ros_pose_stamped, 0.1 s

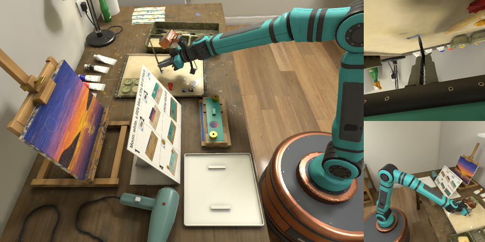R 746 -555 57, 83 -31 -47, 35 94 -1, 6. Base. Camera 811 361 763, -10 -62 -78, -98 21 -4
pose: {position: {x: 0.7457, y: -0.5551, z: 0.0572}, orientation: {x: 0.150, y: 0.843, z: -0.094, w: 0.507}}
gripper: {position: 0.0055}
base: {forward: 0.0000, left: 0.0000, turn_left: 0.000}

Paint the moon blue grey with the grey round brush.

pose: {position: {x: 0.7477, y: -0.5504, z: 0.0564}, orientation: {x: 0.151, y: 0.844, z: -0.092, w: 0.507}}
gripper: {position: 0.0000}
base: {forward: 0.0000, left: -0.0001, turn_left: 0.000}
